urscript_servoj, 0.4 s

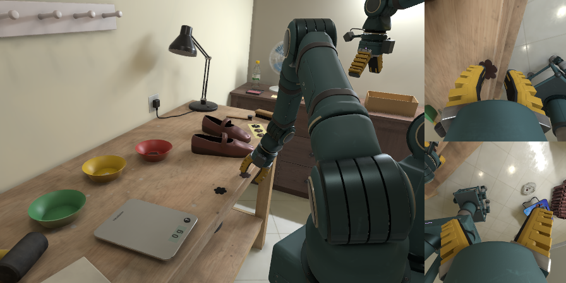R joints 5 -10 -14 115 -23 69 -11, 350 -390 361, 0 0 -100, 0 -100 0, 87. L joints -46 70 -14 95 -55 29 25, 527 -121 15, 37 17 -91, -82 -40 -41, 35. Torso joints 188. Camera -79 550 536, 71 -57 -41, -62 -79 3
servoj([0.0846, -0.1711, -0.2440, 2.0137, -0.4003, 1.2050, -0.1994]) # right
rq_move(1) # right
servoj([-0.7997, 1.2295, -0.2425, 1.6536, -0.9662, 0.5134, 0.4316]) # left
rq_move(152) # left
set_torso([0.188])

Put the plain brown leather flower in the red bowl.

servoj([0.0847, -0.1709, -0.2446, 2.0134, -0.3997, 1.2045, -0.2003]) # right
servoj([-1.0840, 1.3908, -0.5041, 1.6853, -1.1018, 0.4527, 0.7920]) # left
rq_move(156) # left
